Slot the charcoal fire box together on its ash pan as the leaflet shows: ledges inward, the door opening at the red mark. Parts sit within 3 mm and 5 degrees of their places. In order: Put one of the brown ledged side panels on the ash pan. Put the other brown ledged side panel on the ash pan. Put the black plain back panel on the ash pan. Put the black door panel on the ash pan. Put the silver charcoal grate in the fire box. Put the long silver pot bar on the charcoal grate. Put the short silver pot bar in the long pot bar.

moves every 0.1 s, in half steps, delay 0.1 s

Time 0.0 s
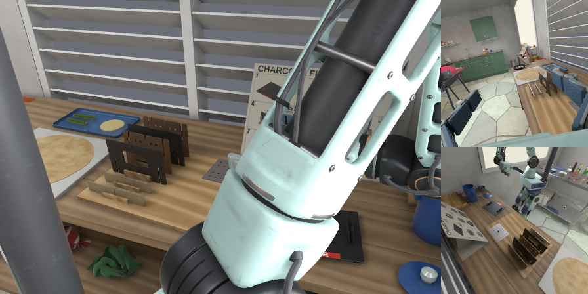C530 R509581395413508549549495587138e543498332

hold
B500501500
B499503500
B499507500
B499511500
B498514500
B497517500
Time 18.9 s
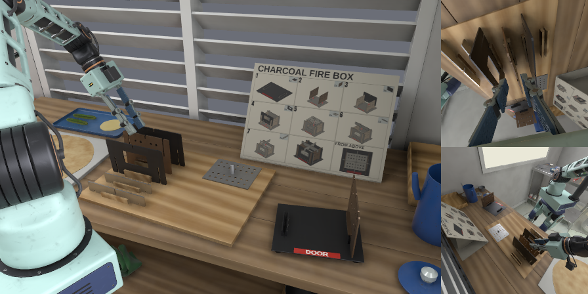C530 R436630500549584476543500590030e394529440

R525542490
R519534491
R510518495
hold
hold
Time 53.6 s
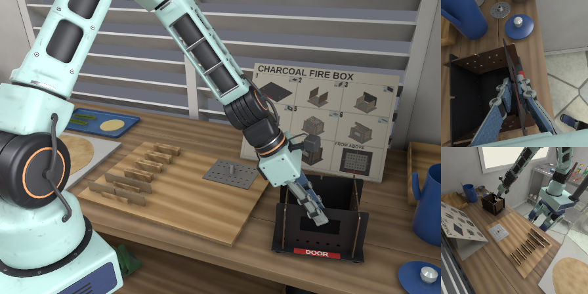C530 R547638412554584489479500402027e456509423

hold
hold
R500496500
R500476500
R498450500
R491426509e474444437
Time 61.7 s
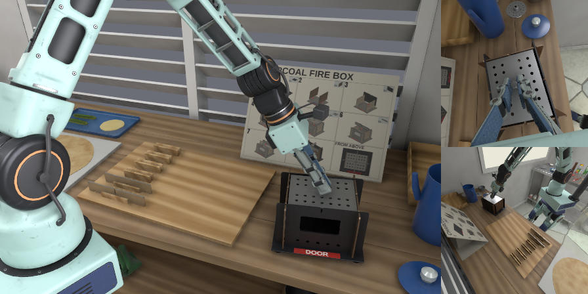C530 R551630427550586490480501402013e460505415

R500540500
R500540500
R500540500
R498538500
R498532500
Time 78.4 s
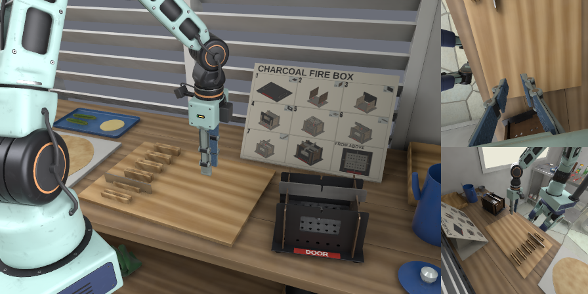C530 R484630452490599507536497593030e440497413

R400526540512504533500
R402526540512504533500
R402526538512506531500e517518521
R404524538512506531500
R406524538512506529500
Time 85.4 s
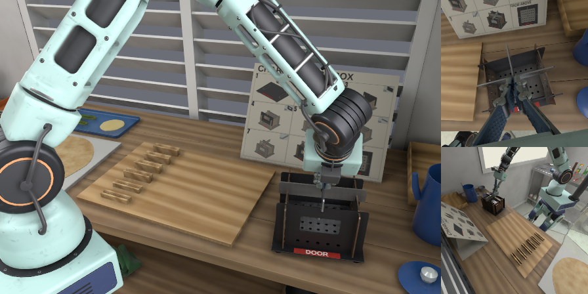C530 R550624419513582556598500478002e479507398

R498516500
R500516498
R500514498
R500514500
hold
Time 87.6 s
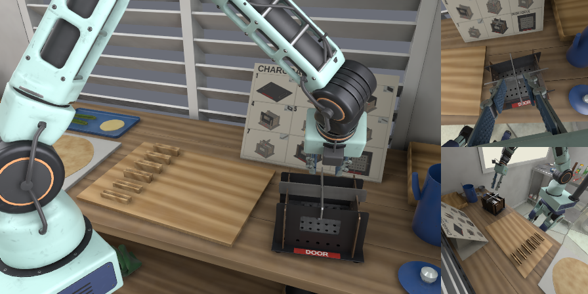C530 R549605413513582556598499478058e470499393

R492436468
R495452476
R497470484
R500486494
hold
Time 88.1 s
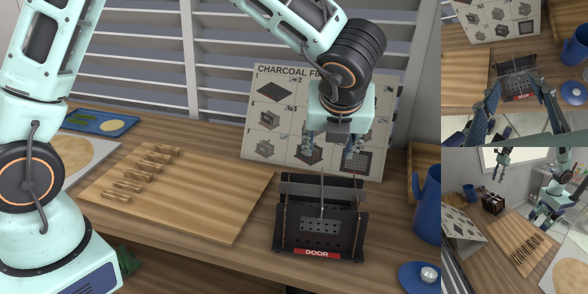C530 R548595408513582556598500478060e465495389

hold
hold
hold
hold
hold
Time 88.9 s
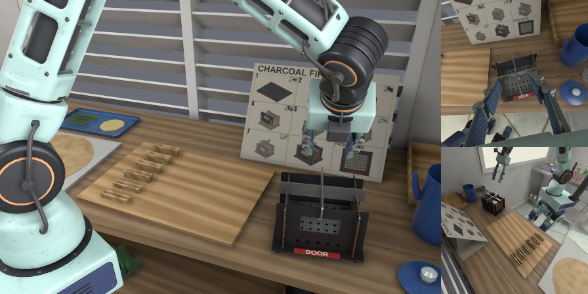C530 R548595408513582556598500478060e465495389

done
